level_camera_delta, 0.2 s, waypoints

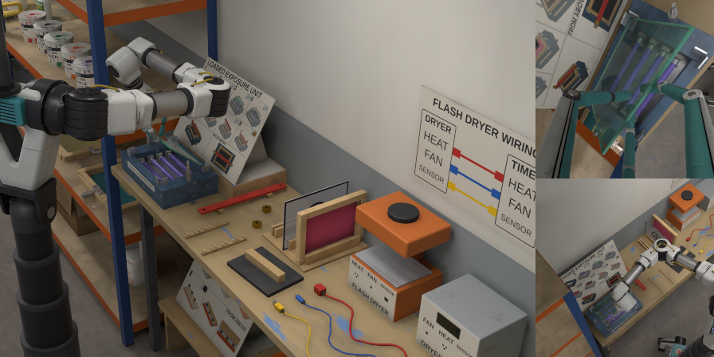R -323 1154 2251, 34 92 22, -77 40 -50, 30, tips 0 4 192, 20 23 200, -19 23 200. Base. Camera 1331, 1 50 86, 100 -1 0

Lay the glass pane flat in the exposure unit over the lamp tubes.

R481539488500500500531t500466507i519502500m481502500 B500500500
